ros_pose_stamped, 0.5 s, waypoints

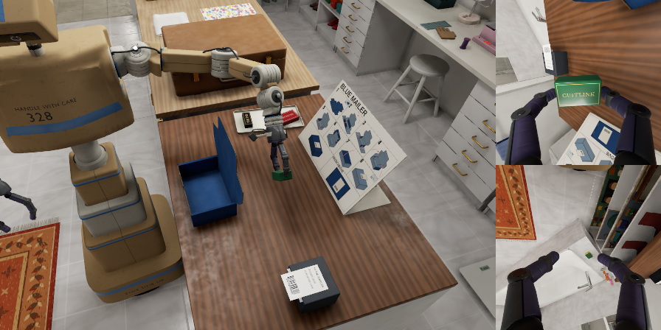R 373 -185 1016, 34 19 -92, -4 98 19, 61, tips 0 -39 146, 0 39 146. L 518 600 1048, 69 -12 -71, -71 6 -70, 65, tips 0 41 146, 0 -40 146. Base. Camera 1122 221 1865, -61 26 -75, 39 92 1
right_pose: {position: {x: 0.3727, y: -0.1846, z: 1.0159}, orientation: {x: -0.001, y: 0.980, z: 0.099, w: 0.172}}
right_gripper: {position: 0.0608}
right_thumb: {thumb_x: 0.0000, thumb_y: -0.0388, thumb_z: 0.1461}
right_index: {index_x: 0.0000, index_y: 0.0386, index_z: 0.1463}
left_pose: {position: {x: 0.5179, y: 0.5996, z: 1.0477}, orientation: {x: -0.616, y: 0.689, z: -0.297, w: 0.238}}
left_gripper: {position: 0.0645}
left_thumb: {thumb_x: 0.0000, thumb_y: 0.0410, thumb_z: 0.1458}
left_index: {index_x: 0.0000, index_y: -0.0402, index_z: 0.1464}
base: {forward: 0.0000, left: 0.0000, turn_left: 0.000}

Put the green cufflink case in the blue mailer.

right_pose: {position: {x: 0.3724, y: -0.1850, z: 1.0159}, orientation: {x: -0.001, y: 0.980, z: 0.100, w: 0.172}}
right_gripper: {position: 0.0609}
right_thumb: {thumb_x: 0.0000, thumb_y: -0.0386, thumb_z: 0.1461}
right_index: {index_x: 0.0000, index_y: 0.0387, index_z: 0.1462}
left_pose: {position: {x: 0.5918, y: 0.4722, z: 1.1242}, orientation: {x: -0.442, y: 0.824, z: -0.279, w: 0.219}}
left_gripper: {position: 0.0501}
left_thumb: {thumb_x: 0.0000, thumb_y: 0.0283, thumb_z: 0.1440}
left_index: {index_x: 0.0000, index_y: -0.0220, index_z: 0.1434}
base: {forward: 0.0000, left: 0.0001, turn_left: 0.000}
